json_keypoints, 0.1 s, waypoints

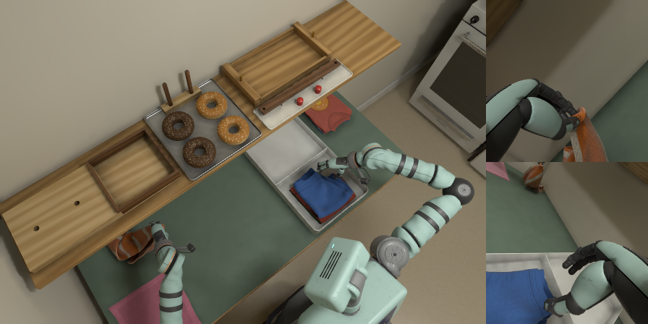R 454 -309 191, 6 17 -98, 81 58 14, 49, tips 13 8 104, 18 70 105, 3 71 105. L 666 315 198, 40 -4 -92, -91 9 -40, 0, tips 15 -36 102, 18 -48 105, 3 -47 103. Base. Camera 187 306 1473, 36 -27 -89, -62 -79 -1
{"right": {"points": [447.4, -328.6, 309.6, 426.4, -328.7, 186.5, 482.2, -288.8, 196.4], "thumb": [12.7, 8.5, 104.4], "index": [17.9, 70.2, 104.8], "middle": [3.2, 70.6, 105.1]}, "left": {"points": [618.3, 319.3, 307.8, 657.1, 315.5, 193.9, 675.4, 313.7, 202.0], "thumb": [14.5, -35.8, 102.4], "index": [18.3, -48.2, 105.0], "middle": [3.3, -46.9, 103.3]}, "base": [0.0, 0.0, 0.000]}

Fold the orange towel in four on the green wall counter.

{"right": {"points": [459.1, -314.4, 315.6, 438.1, -309.8, 192.6, 492.7, -269.7, 204.0], "thumb": [12.8, 8.2, 104.4], "index": [17.9, 70.4, 104.8], "middle": [3.2, 70.8, 105.1]}, "left": {"points": [602.5, 273.5, 326.6, 649.4, 263.5, 216.1, 666.6, 259.9, 225.6], "thumb": [15.0, -47.4, 97.1], "index": [17.3, -36.2, 100.1], "middle": [3.3, -43.9, 102.3]}, "base": [-0.3, 0.0, 0.000]}
